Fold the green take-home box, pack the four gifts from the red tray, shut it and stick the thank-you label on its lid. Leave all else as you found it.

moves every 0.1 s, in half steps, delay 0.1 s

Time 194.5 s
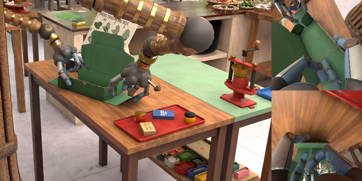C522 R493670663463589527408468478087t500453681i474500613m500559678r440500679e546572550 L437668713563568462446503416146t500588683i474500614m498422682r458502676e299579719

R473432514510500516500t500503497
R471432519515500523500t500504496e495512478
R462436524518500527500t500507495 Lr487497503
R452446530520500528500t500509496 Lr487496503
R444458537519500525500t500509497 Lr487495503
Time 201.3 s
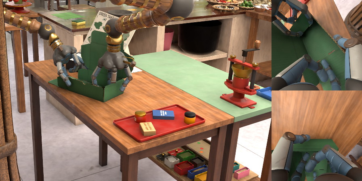C522 R478670680499600501401499484085t500455679i474500613m498560679r443504678e536558602 L437669713563568462446502416148t500588682i474500614m499421682r458498677e299578719

R526524493m507499500r497496501 Lr487507503
R526526488i502498508m505497499r496496501 Lr487507503
R525526485i503497511m503495498r496496501 Lr487507503
R526526484498500499500i503496511m501493498r496495501 L502510496
R523520485i503497510m499491498r497494501 L499510497
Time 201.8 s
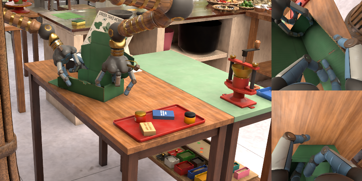C522 R483674679500600500401500483088t500455679i473499610m502563679r439501679e537559601 L437669713563568462446503416147t500589682i474500614m499422683r458500677e300579719

R518508486i503500508m498488498r499494501 L497508496
R518502486i502502506m498488498r503495500 L495508497
R515498487
R514496489 L496508500
Ri498501495m507499500r510501498
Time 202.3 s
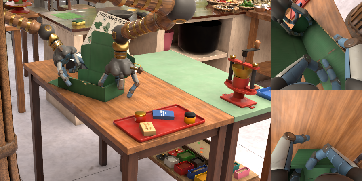C522 R486675677500600500401500483085t500455678i476500618m496560679r433500680e538560598 L437669713564567461446503416147t500589682i474500614m500422683r460502677e299580718

R511500492m509498500r513501498 L493508501
R509506491r513500498
R506510492m509492500r513496498
R505510494m509490500r513493498
R505512494m509490500r513491498
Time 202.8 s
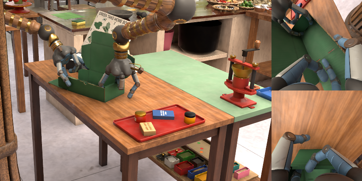C522 R486676677500600500401500483088t500455678i474500613m500563679r438503679e538560598 L437669713564567461446503416147t500589682i474500614m501422683r461502677e299580717

hold
Rm498496499r502498500
R510510489m497495499r503499500
Rm496493498
R505508494m498491498r506497500 L497506501
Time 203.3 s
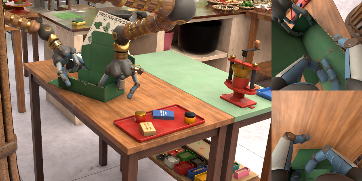C522 R486676677499600501402499483087t500455678i474500613m498563679r437501679e538561597 L437669713564567461446503416147t500589682i474500614m501422683r461503677e299580717

R500496500494500490500m500489499r509496500e486486533 L501506498
R494484504488498483500m503490499r509495500 L504506495
R493478505483498476500m504499501r504499500 L504508495
R492476503480500472500i500500501m507502501r505500498 L503508495
R496484500486500482500i500500503m509504502r505502498
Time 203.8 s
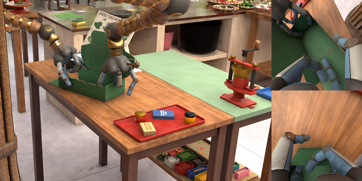C522 R486673678512599492402510481084t500455678i474500612m498559679r439500680e534556606 L437669713563567461446503416147t500589682i474500614m500423682r461504677e299580718

R499494497495500493500m509503501r505500498
R503498495i500500501m506501500
Rm503498498r502498500
hold
R501496498495498493500
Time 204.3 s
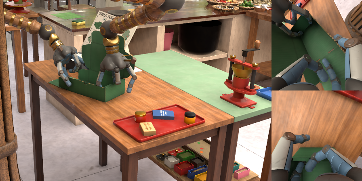C522 R485672678518598488403515481088t500455678i474500614m503563680r442501678e530554613 L437669712563567461446503416147t500589682i474500614m500423682r461504677e299580718

R503492499487498480500
R503488499484500474500i500500499m495494499r497497501
R498490499485500477500m493490499r495495502e449490560
R498498499488498483500m492488498r495493501
R501510498m496489499r498491501
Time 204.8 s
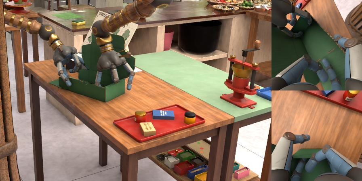C522 R485669678531592478406527479086t500455678i474500614m498561679r439502679e522552624 L437669712563567461446503416147t500589682i474500614m500423682r461504677e299580718

R504518497499500497500m501492499r502493499
R505522498m508498500r506496498
R500524500505500507500
R494524504515500523500i500501505m509512501r505508499
R488522505521500535500i501502506m509513501r505509499
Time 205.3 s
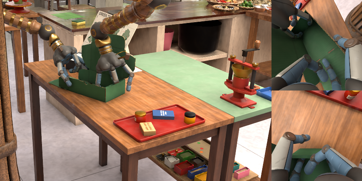C522 R485672678531593480406527479077t500455678i474499608m498553678r440495678e520554625 L437669712563567461446503416146t500589682i474500614m500423682r460504677e300580718

R483524507522500537500m509513501r501508500e548526432
R480526508519498534500i501503508m507512501r499500501
R480528510517498528500i502504508m503509500r497497501
R481530506511498519500i503504510m498506500
R485530504503498508500
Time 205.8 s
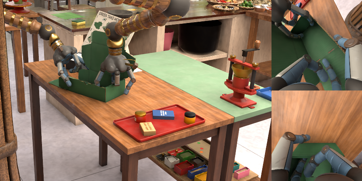C522 R482674681503600500402503483090t500455678i474500603m505566680r441501679e534558606 L437669712563567462446503416147t500589682i474500614m499422682r460504677e300580718

R486528502498498504500i503500511m492489498
Ri503499511m491487498
Ri503499511m494487498
Ri503500511m501499500
Ri502502511m504504501 L499508497
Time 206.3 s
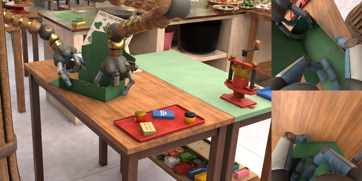C522 R480674681500600501402500482079t500455678i474499597m495554678r440500679e535560603 L437669712563567462446503416147t500589682i474500614m499422682r460503677e300580718

R495510502i502503511m504505501
R494482504i502503511
R501470498i502503510m501502500
R514476489i502502509e510478494 Lm499505500r488494502
R523492480i499499505 Lm498507500r487491503
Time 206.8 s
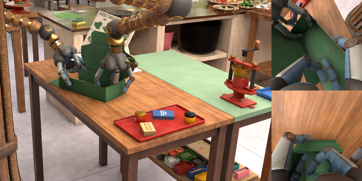C522 R481671681500600500402500481084t500455678i477502607m499559679r440500679e535558604 L437669712563567461446503416145t500589682i474500614m500424683r461504677e299580718

R522508482i498498503 Lm497509500r487491503
R517518488i498498502r500499500 Lr487491503
R511524492 Lt500499500r487491503
R508526493r499498500
R507524495
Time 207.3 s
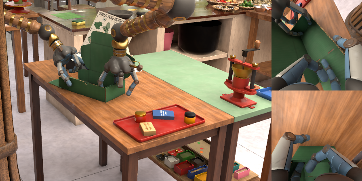C522 R485674678500600500402500481085t500455678i475500613m499560679r441500679e537558600 L437669712563567461446502416144t500587683i474500614m500423683r461499677e299580718

R504524495m502500500r499497500
R504522497i499500502
R504524495i499500504m503500501r498497501
R504524495m504500502
Ri500499506m504499502r497498502
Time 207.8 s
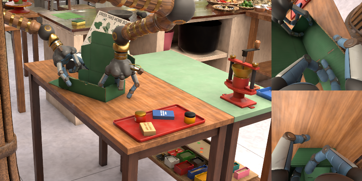C522 R486676678498600502402498481084t500455678i474500610m500559678r441499678e538561598 L437669712564567461446502416145t500587683i474500614m500423683r460498677e299580718

Ri501499508m504498502r498499502
hold
Lt500513497m500488499r488504503
Lt500519495m500486499r487506503
Lt500518495r487507503
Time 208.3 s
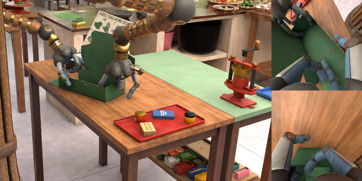C522 R486676678497600503402498481084t500455678i474499612m501559678r442499679e538561597 L437669712564567462446502416156t500594681i474500614m499419683r461499677e299580718

Lt500502499m500495499r487506503
Lt500493502m500502500
Lt500491503m500504501r487503503
Lm500504501r487502503
Lt500497501m500503500r487500503
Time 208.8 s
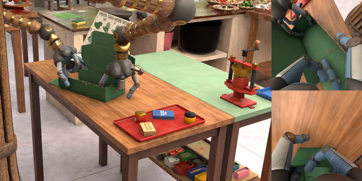C522 R486676678497600503402497481084t500455678i474499612m501559678r442500679e538561597 L437669712563567461446503416165t500597680i474500614m499413682r461502677e300580718

Lr487499503
Lr487498503
Lr487498503
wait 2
L493494501498500499500r487500503
L483484507500498500500
L464480520r488502503
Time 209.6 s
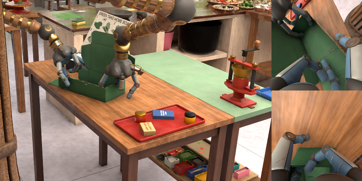C522 R486676678497600503402497481084t500455678i474499612m501559678r442500679e538561597 L436668712563567461446502416161t500596681i474500614m499415682r458499678e299579718

L446478534t500498500r490502501e460488478
L431478546t500492499m500499498r494501499e454484475
L424480552t500492499m500498498r498500499e456488472
L432484545t500492499r501499499e464494474
L448488533t500492499m501498499e475492483
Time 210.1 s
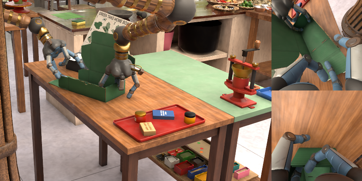C522 R486676678497600503402497481084t500455678i474499612m501559678r442500679e538561597 L421663723564567462447503415154t500589680i474500614m499415681r444501680e287575712

L473494518
L493498505t500496499m500499499
Lm500500499
Lt500499500
hold
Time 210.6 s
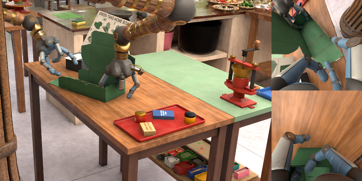C522 R486676678497600503402497481084t500455678i474499612m501559679r442500679e538561597 L414661727564567462447503415148t500580679i474500614m500413679r444500679e284574709

hold
L503500499
hold
L503500499
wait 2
Lt500485500m500512501r496500500
Lt500481501m500513501
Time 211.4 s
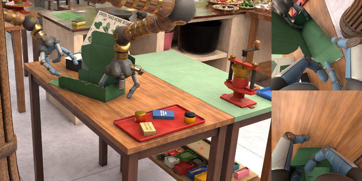C522 R486676678497600503402497481084t500455678i474499612m501559679r442500679e538561597 L414661727564567462447502415147t500580679i474500614m500413679r444500679e284574710

Lt500482501m500513501
Lt500484500m500513500
Lt500484499m500513500
Lt500486499m500512499
Lt500492499
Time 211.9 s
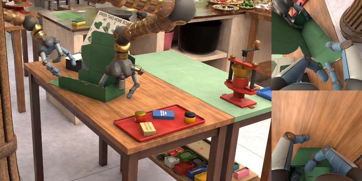C522 R486676678497600503402497481084t500455678i474499612m501559679r442500679e538561597 L414661727564567462447502415101t500553680i474500614m500433680r441500679e284574710

hold
hold
L492496480515520496500
L482490464528540493500
L478488458530548493500e496482505
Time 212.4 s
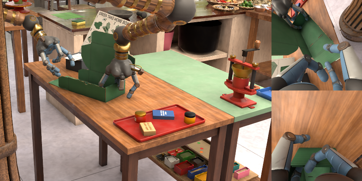C522 R486676678497600503402497481084t500455678i474499612m501559679r442500679e538561597 L414661727563567462445504416086t500545679i474500614m500440679r441500679e284574709

L480488459530550493500e501476512
L490486466530550493500
L500482478530548493500
L514476489530548493500
L524472496529548494500e539470543
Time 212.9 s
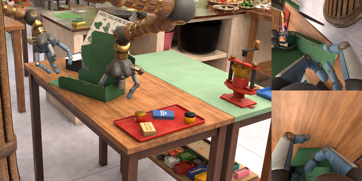C522 R486676678497600503402497481084t500455678i474499612m501559679r442500679e538561597 L409658717549576457415532458086t500545679i474500614m500440679r441500679e283568712

L530476506529548494500e546470547
L529484514530548493500e546474542
L525496521531548491500
L518508527530548493500
L515520529532548493500
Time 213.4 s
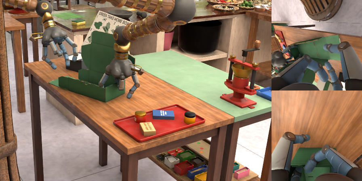C522 R486676678497600503402497481084t500455678i474499612m501559679r442500679e538561597 L415654720536585461410543511086t500545679i474500614m500440679r441500679e294561722

L513528533533546492500e536496522
L511530532531546491500e532494520
L508530533530548493500
L508528533532548493500
L508530533532544493500
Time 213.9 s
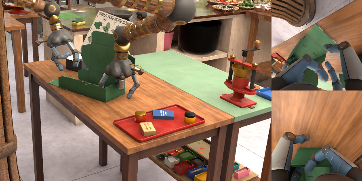C522 R486676678497600503402497481084t500455678i474499612m501559679r442500679e538561597 L418661729527592472431539561086t500545679i474500614m500440679r441500679e303560728

L506536525525534494500
L504538515518524495500
L504524506
L502508501503502499500
L501500498
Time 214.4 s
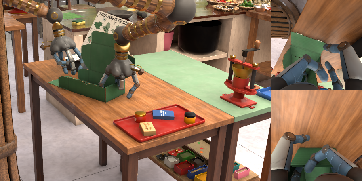C522 R486676678497600503402497481084t500455678i474499612m501559679r442500679e538561597 L419670736525595482453528584086t500545679i474500614m500440679r441500679e307563729

hold
L503498495500500500500e509496504
L515500487500506496500e510504503
L525504476502514492500e511512501
L511506477503520490500
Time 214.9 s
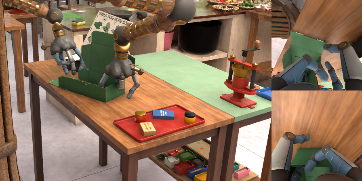C522 R486676678497600503402497481084t500455678i474499612m501559679r442500679e538561597 L421670735527595482455529585086t500545679i474500614m500440679r441500679e308562729

L492504485504522491500
L483504489504520491500
L482504487503520493500
L481502480505524494500r500500499
L483502472507524495500
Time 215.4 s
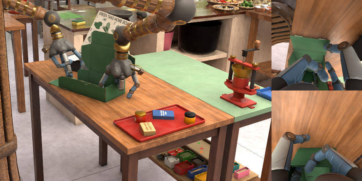C522 R486676678497600503402497481084t500455678i474499612m501559679r442500679e538561597 L419672730531593480475528592086t500545679i474500614m500440679r440500679e304564727

L490502462504514495500r502500498
L500500453r504499499
L516500452r505498499e513504506
L534500458r505497500
L553500459r503496501
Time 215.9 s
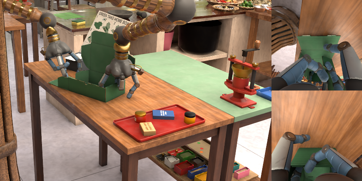C522 R486676678497600503402497481084t500455678i474499612m501559679r442500679e538561597 L418672720532593479486526596085t500545679i474500614m500440679r441501678e301565725

L557500465r500496502
L505500498m501496500r496498502
L446500534m502495500r491500502
L425498539m503494500r489504501
L436500527m503496500r495503499
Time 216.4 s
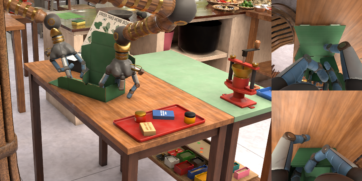C522 R486676678497600503402497481084t500456678i474499612m501559679r442500679e538561597 L421672718531593479486526595085t500545679i474500614m499440679r442497680e303566726

L447500518m503499501r501502499
L452500517m502503501r504500499e470480488
L471498510m500506501e485484495
Lm498505500r502500500e498496499
Lm498502499
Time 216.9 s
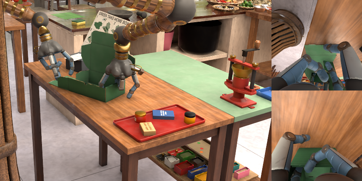C522 R486676678497600502402497482084t500456678i474499612m501559679r442500679e538561597 L407672724532593479486526595086t500545679i474500614m502439680r439500679e293561722

Lm498499499
L498500495
L481500475
L470500456
L496498454
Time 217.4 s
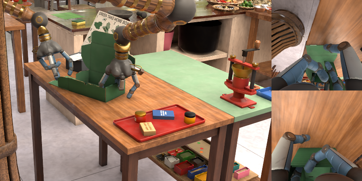C522 R486676678497600503402497481084t500456678i474499612m501559679r442500679e538561597 L406672722531593479486526595085t500545679i474500614m500441679r440500679e291561720

L532498467
L550500498499500502500
L551500527
L551500527
L552498512
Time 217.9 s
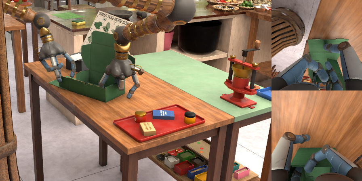C522 R486676678497600502402497481084t500456678i474499612m501559679r442500679e538561597 L412672718531593479486526595085t500545679i474500614m500440679r440500679e296564723

L553498492
L552498476m497499501e544512519
L555500465m495498501e547514518
L559500460m494495501r500499499
L560500458m493491501
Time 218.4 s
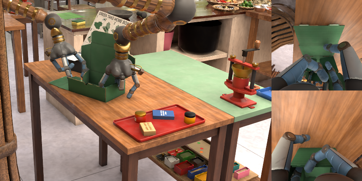C522 R486676678497600503402497481083t500456678i474499613m502559679r442500679e538561597 L425672716531593479486527595082t500545679i474500614m501444679r441501679e308567728

L545500466m497489501r498497499
L499500497m503491500r496498500
L451500532m508496499r495500500
L419498552
L415498552498496499500m507513498r502505501e435474477
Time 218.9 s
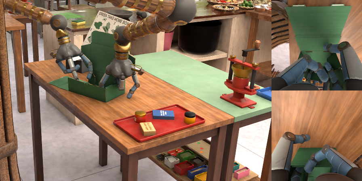C522 R486676678497600503402497481084t500456678i474499613m501559679r442500679e538561597 L430672714531593479486526595092t500545679i474500614m497433679r439497678e311569728

L439494539489484499500m506513498e448482479
L467488526480470499500m500509500r503501501e460502476
L481486522476464499500m497500501r501499500
L481486520476464499500m496496501
L480484519474462498500
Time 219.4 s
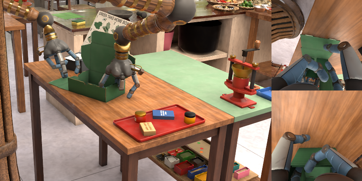C522 R486676678497600503402497481084t500456678i474499613m501559679r442500679e538561597 L415670724536589474469538587082t500545679i474500614m502444678r440501679e296566722

L478486518474462498500
L482494518473464496500
L485502517471466495500e480530472
L486510515469468496500
L489514514471472495500
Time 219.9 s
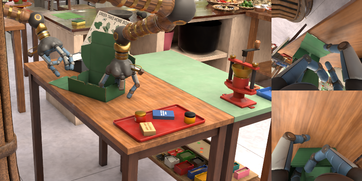C522 R486676678497600502402497482083t500456678i474499613m502559679r442500679e538561597 L411667729547582468446556562085t500545679i474500614m500441679r441501679e287572713

L494510508482484496500
hold
L501500498
hold
L502500496500500500500
